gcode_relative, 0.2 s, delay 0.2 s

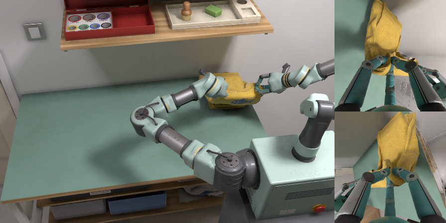R 553 -81 997, 61 43 -66, -58 -33 -75, 3, tips 0 -8 147, 9 7 148, -8 4 148. L 554 90 999, 61 -45 -66, 55 -36 75, 1, tips 0 7 148, 9 -6 148, -7 -5 148. Base. Camera -551 503 1993, 70 -11 -70, -14 -99 1

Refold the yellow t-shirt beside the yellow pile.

T1 G91 G1 X-15.1 Y0.2 Z-13.0 A-0.5 B1.6 C0.6 S35.0
T2 G91 G1 X-15.3 Y0.0 Z-12.8 A0.4 B1.3 C-1.0 S38.5
